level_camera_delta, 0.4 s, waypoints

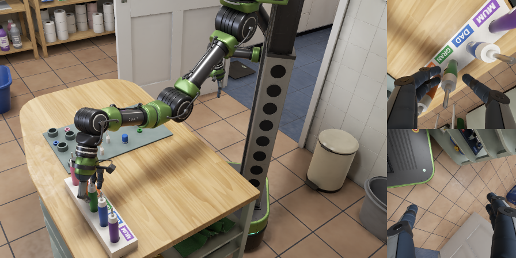R 140 1047 1794, -36 93 4, -92 -36 11, 126, tips 0 -75 146, 12 74 147, -12 74 147. L -258 865 827, 2 100 7, -22 7 -97, 40, tips 0 29 145, 12 -28 146, -12 -28 147. Base. Camera 1806, 4 59 81, 100 -6 0

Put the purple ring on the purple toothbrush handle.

R500500500i500500500m500500500 L496440512500500500501t500499500i500499500m500500500 B500500500
